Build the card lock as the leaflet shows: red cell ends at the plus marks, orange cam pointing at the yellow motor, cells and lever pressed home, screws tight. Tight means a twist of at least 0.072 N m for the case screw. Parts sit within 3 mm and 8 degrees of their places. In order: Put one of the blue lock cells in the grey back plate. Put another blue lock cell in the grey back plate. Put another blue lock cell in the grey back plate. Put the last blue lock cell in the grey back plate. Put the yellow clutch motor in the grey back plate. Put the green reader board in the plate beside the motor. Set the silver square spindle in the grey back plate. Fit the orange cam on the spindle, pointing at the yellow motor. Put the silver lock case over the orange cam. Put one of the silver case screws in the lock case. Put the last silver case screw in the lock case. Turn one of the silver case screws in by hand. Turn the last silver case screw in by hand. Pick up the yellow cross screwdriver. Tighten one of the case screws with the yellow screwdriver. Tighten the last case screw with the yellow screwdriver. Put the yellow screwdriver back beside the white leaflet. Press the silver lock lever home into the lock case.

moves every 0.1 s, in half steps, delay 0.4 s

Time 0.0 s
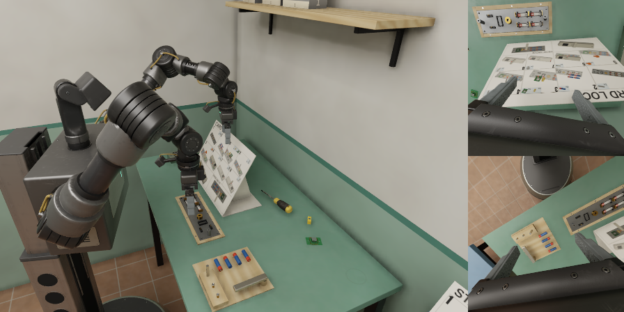C528 R465652453500600500486500599110e455555394 L490648565500600500486500599110e430571583

hold
R500494500 L500494500
R500482500e500482500 L500482500e500482500
R500464500e500464500 L500464500e500464500
R500448500e499450498 L499448498e499450498
R497444499e497450497 L497444499e498450496
R499448498e497452497 L498448501e499452498
R500454500e500454500 L500454500e500456500
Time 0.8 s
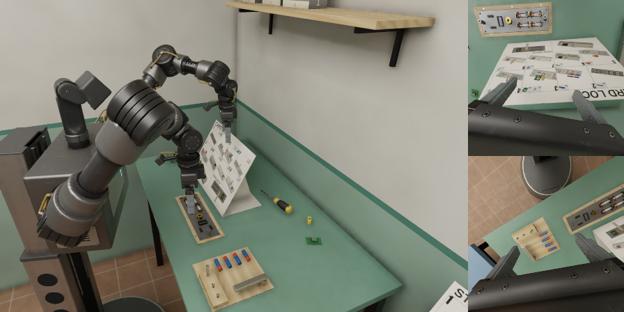C528 R465649453500600500486500599110e454555394 L490646565500600500486500599110e430570582

R500456500e501456502 L502456499e500456500
R501464502e505458502 L502464499e502458504
R500480500e506472504 L500480500e502472504
Le502490504
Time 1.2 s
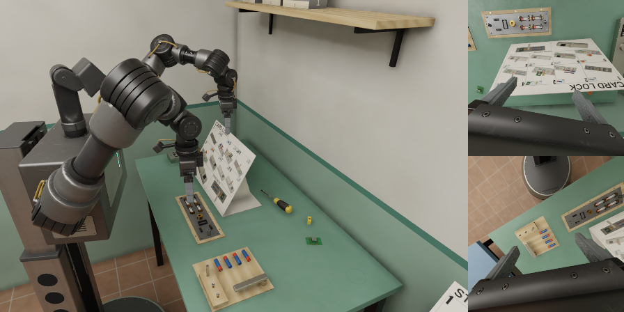C528 R465639453500600500486500599110e454545394 L490635565500600500486500599110e430560582

hold
L500498500
hold
hold
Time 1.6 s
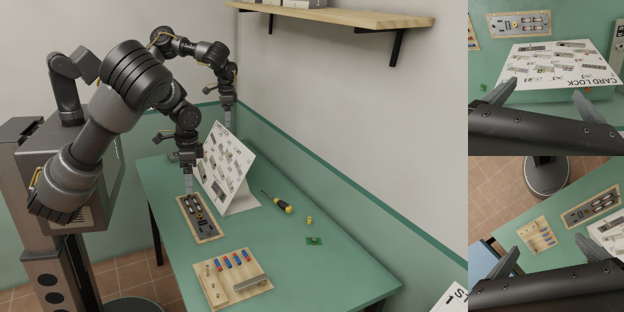C528 R465633453500600500486500599110e454537394 L490629565500600500486500599110e430552582

R511498495500504500500
R527500491500510500460
R556502483500522500460
R575512477500532500460
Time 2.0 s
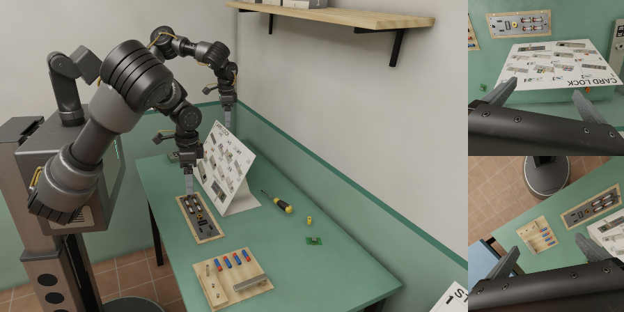C528 R465633453500600500486500599110e455537394 L490629565500600500486500599110e430552583

R571542479500542500460
R556576483500548500460
R538606488499554498460e562562513
R527622491499560498464e566572518
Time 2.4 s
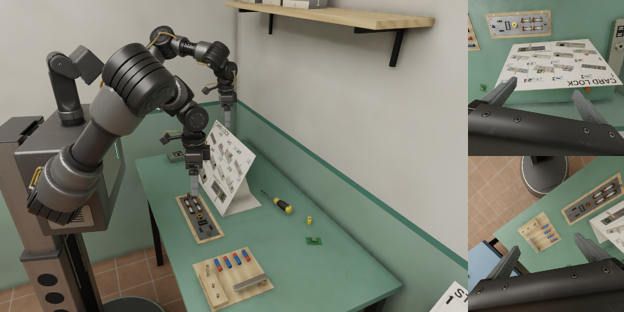C528 R473633451500600500496500600100e456538393 L490629565500600500486500599110e430552583

R516630496499564498500e568582522
R510632498502566499500e564590523
R506636498502566499500
R506634498502566499500e560616514
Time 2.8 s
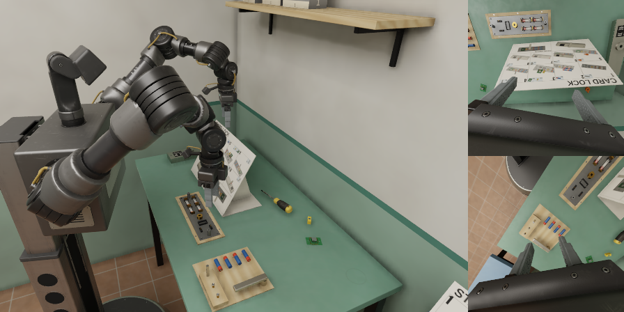C528 R483649448500600500529500596043e466548393 L490629565500600500486500599110e430552583

R502632499499562498500e557626507
R502626499499556498500
R500606500501544497500
R500582500502532499500e520578500
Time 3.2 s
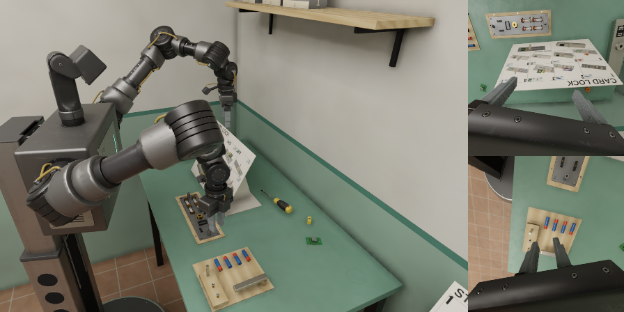C528 R485676447499600500568500573028e479565398 L490629565500600500486500599110e430552583

R498550501502518499500e512558493
R498526501e507542495
R501508502e503520497
R500504500
